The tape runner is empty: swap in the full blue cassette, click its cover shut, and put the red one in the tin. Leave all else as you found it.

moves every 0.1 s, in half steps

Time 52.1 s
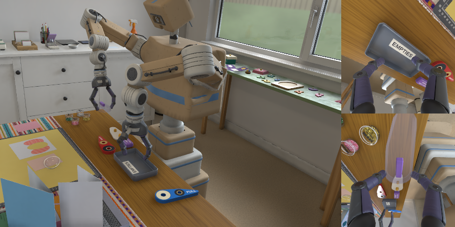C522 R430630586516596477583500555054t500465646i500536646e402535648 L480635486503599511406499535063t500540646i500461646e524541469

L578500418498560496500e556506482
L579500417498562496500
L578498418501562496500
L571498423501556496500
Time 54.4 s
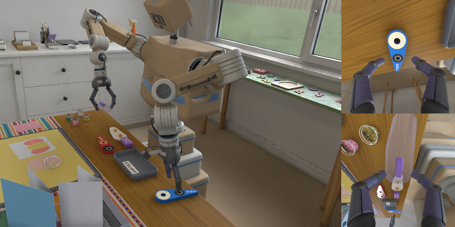C522 R430630586515596477583500555054t500465646i500536646e402535648 L513635451516598506468500595063t500540646i500461646e546542464

L498526503
L498536503e486526492
L498536503e490534490
L499528502e493528492
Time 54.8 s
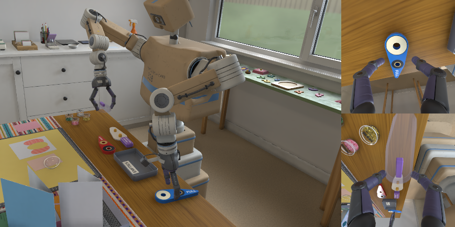C522 R430630586515596477583500555054t500465646i500536646e402535648 L512643451517598506467500595063t500540646i500461646e545547463

L502520501
L502510504
L500502503
hold
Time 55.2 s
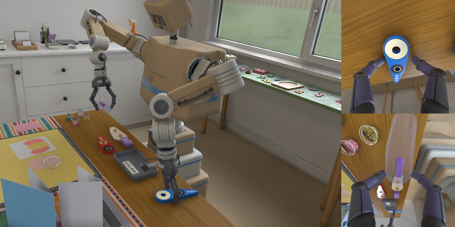C522 R430630586515596477583500555054t500465646i500536646e402535648 L512646451516598506468500595063t500540646i500461646e544549462

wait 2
Lt500495500i500505500
hold
Lt500495500i500505500
Lt500495500i500505500
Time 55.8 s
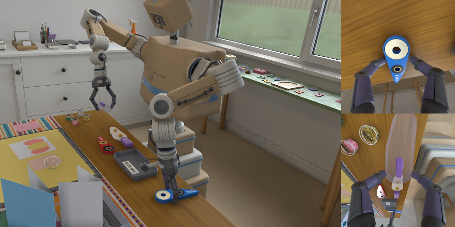C522 R430630586515596477583500555054t500465646i500536646e402536648 L512646451516598506468500595054t500535646i500465647e544549462

Lt500495500i500505500
Lt500495500i500505500
Lt500495500i500505500
Lt500498500i500501500
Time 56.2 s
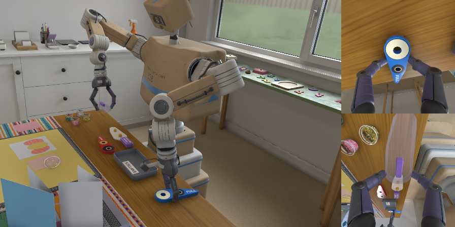C522 R430630586515596477583500555054t500465646i500536646e402536648 L512646451516598506468500595044t500530646i500469647e544549462

Lt500494498i500510498
Lt500487496i500520494
Lt500482494i500527491
hold
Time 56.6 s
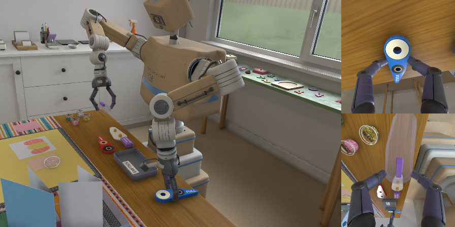C522 R430630586515596477583500555054t500465646i500536646e402536648 L512646451516598506468500595041t500528646i500471646e544549462

L500488503t500482495i500527492
L500474503
L497452510500498500500
L491428523497492500500
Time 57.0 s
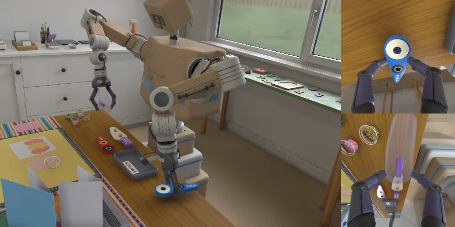C522 R430630586515596477583500555054t500465646i500536646e402536648 L511639452516599506466500594041t500528646i500471646e546547463

L476432547496478502500
L457462578496462502500
L445488598498452503500
L442498606498446503500e456492505
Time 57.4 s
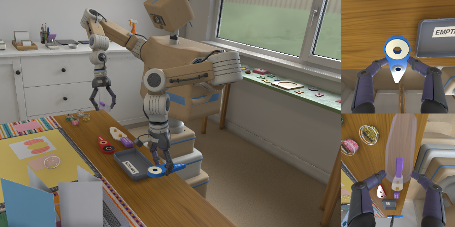C522 R430630586515596477583500555054t500465646i500536646e402536648 L501632469512599506441502581041t500528646i500471646e544543464

L442498609498446503500
L443498607499448504500
L442500606499446504500
L439500609502444504500
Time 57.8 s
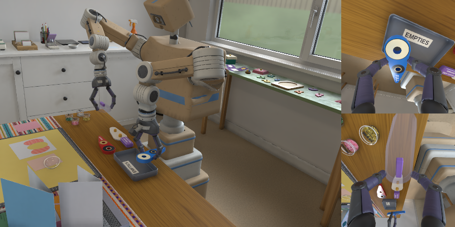C522 R430630586515596477583500555054t500465646i500536646e402535648 L488633491507599508414502551041t500528646i500471646e532542466

L439500609502446504500e425494524
L442498606502448504500
L443498607502446504500
L442500609503446502500
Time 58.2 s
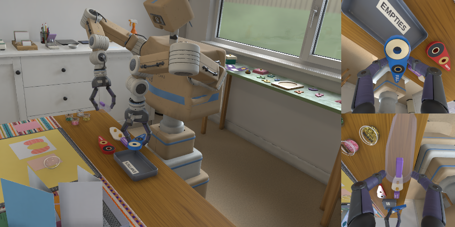C522 R430630586515596477583500555054t500465646i500536646e402535648 L475633514501600510401500514041t500528646i500471646e514541473

L443500604505446504500
L443498604505446504500
L443498604506446502500e427506565
L445498601506448502500
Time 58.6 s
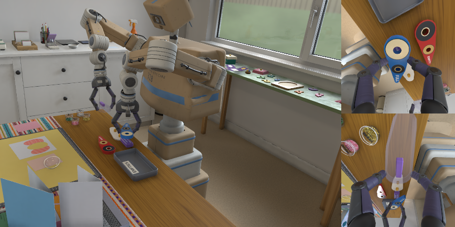C522 R430630586515596477583500555054t500465646i500536646e402535648 L462633536496599512403499475041t500528646i500471646e497542486

L448498594506452502500
L457498582506458502500
L466506567506466502500
L476518547503476502500
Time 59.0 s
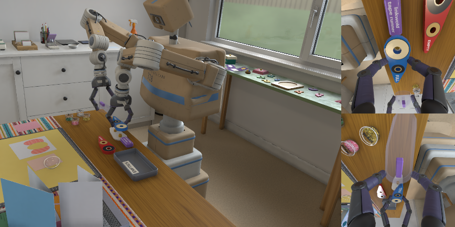C522 R430630587515596477583500555054t500465646i500536646e402535648 L453634552492599514414500449041t500528646i500471646e486545499

L484524528503484502500
L493524512
L500518503
L503508500
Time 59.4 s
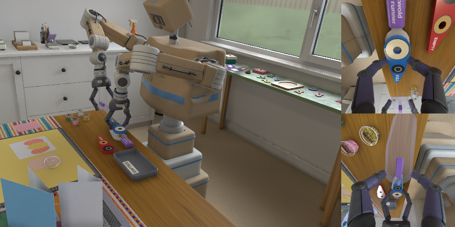C522 R430630586516596477583500555054t500465646i500536646e402535648 L451639555490599514417500444041t500528646i500471646e483550502

hold
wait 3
L504498498
L505498496
L505498496
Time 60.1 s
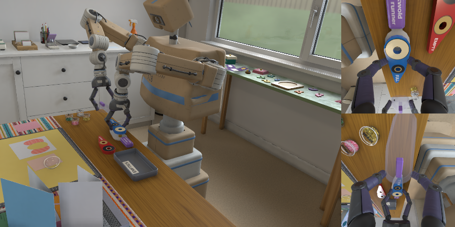C522 R430630587516596477583500555054t500465646i500536646e402536648 L451639555490598514417500445041t500528646i500471646e483550502

hold
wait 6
L503498500
L503502500
L503504500
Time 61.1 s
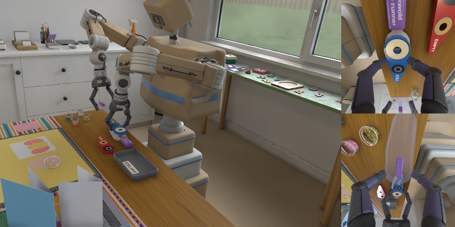C522 R430630586516596477583500555054t500465646i500536646e402536648 L451640555490598514417500445041t500528646i500471646e483550502

L503506500503500500500
L504508498
L504510498
L503510500
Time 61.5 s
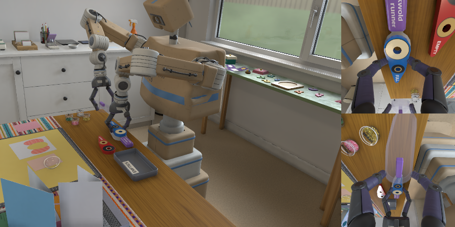C522 R430630586516596477583500555054t500465646i500536646e402536648 L451642555491598516417501445041t500528646i500471646e483552501

L502508501
L503508500
L504508501
L503506500
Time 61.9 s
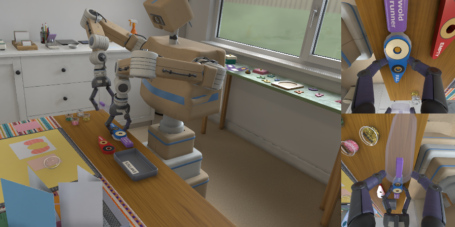C522 R430630586516596477583500555054t500465646i500536646e402536648 L452645555491598516417501445041t500528646i500471646e483554501

L503504500
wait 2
Lt500489497i500517495
Lt500498500i500503500
Lt500502500i500498500
Lt500504500i500496500
Lt500508500i500493500
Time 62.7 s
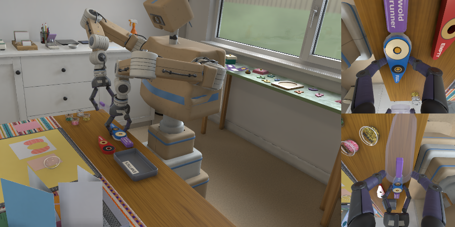C522 R430630586516596477583500555054t500465646i500536646e402536648 L452645555491598516417501445047t500532646i500468647e483554501

Lt500510500i500491500
Lt500507500i500494500
Lt500503500
L503490500
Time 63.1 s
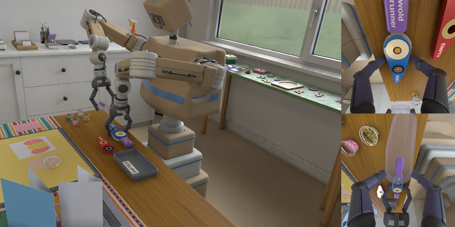C522 R430630586516596477583500555054t500465646i500536646e402536648 L452645555491598516417501445062t500540646i500461647e482554501

L503474500
R506498495 L498462489
R515498483 L491458461e522466474
R526500465498500499500 L487464431
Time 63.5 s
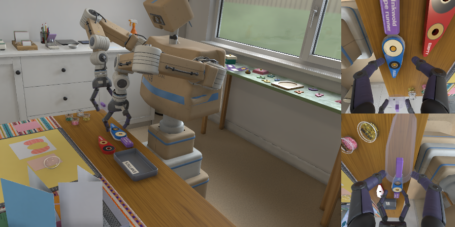C522 R431630584516596477583500555054t500465646i500536646e403535646 L450638549490598515417501445062t500540646i500461647e485549498

R540500442497500498500 L482480410
R549502430495500496500 L480496406497502500500
R555502422494500498500e517504416 L481500411
R557502420494500498500e524506413 L485498429
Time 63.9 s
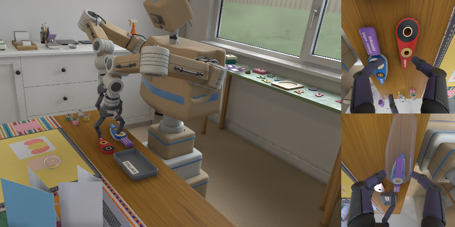C522 R442631569517595474583500555054t500465646i500536646e405536630 L446637530491598515416500445062t500540646i500461647e492548489

R559502420495500496500e527512416 L491498451
R557506423495500496500e527518423 L496498472
R545516436495500496500e523524435 L498498489
R532524457 L500498497
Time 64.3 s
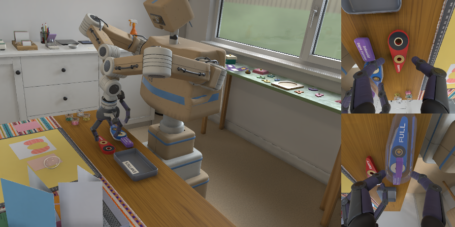C522 R453634553520594472583499556054t500465646i500536646e411539613 L445637524490598515416500445062t500540646i500461647e494548486

R515522479
R506516495
R502508501497502500500
R500504503
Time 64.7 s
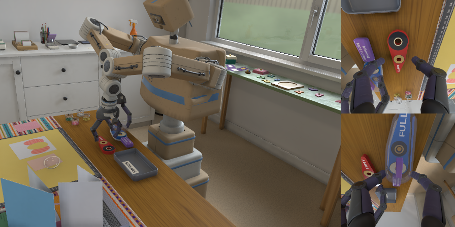C522 R454638551520594471584499555054t500465646i500536646e412542609 L444637524490598515416500445062t500540646i500461647e494548487

L502496501
hold
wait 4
R500496503 L502498504
hold
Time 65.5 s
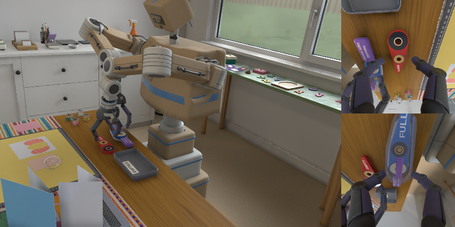C522 R454638552520593471584499555054t500465646i500536646e412543610 L445637524490598515416500445062t500540646i500461647e494548487

L500498503
hold
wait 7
R502502501
R502506501
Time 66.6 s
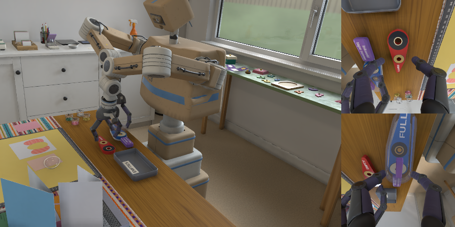C522 R454638552520594471584500555054t500465646i500536646e412543610 L444637524490598515416500445062t500540646i500461647e494548487

R502508501
R502508501
R502508501
R503506500
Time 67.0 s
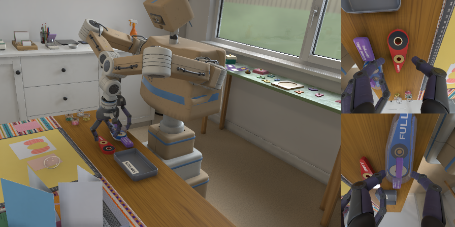C522 R454640551520593471584499555054t500465646i500536646e411545609 L444637524490598515416500445062t500540646i500461647e494548487

R505502496
R506500495
R506500492
R506502492502500501500
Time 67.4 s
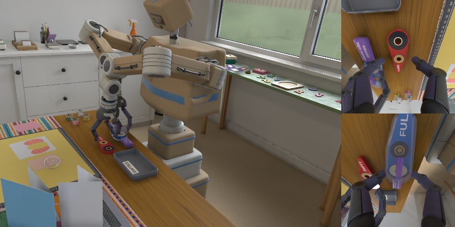C522 R455641550520594471584499555054t500465646i500536646e412545607 L444637524490598515416500445062t500540646i500461647e494548487

R505504496505502504500
R503506500506502505500
R502506501506500505500
R502506501506500505500
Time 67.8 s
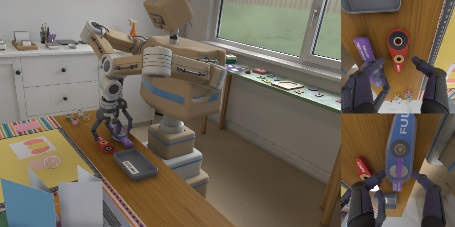C522 R455643549517595475584499554054t500465646i500536646e415546604 L444637524490598515416500445062t500540646i500461647e494548487

R502504501505500504500
R502502501503500502500
hold
hold
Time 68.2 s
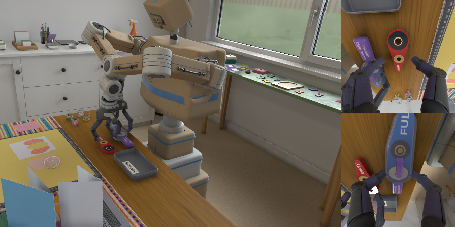C522 R455644549515596477584500554054t500465646i500536646e417546602 L444637524490598515416500445062t500540646i500461647e494548487

hold
R502502501t500535486i500451480 L500512503
R502508501498500499500t500536486i500450479 L499526502
R500510503497500498500 L500530500
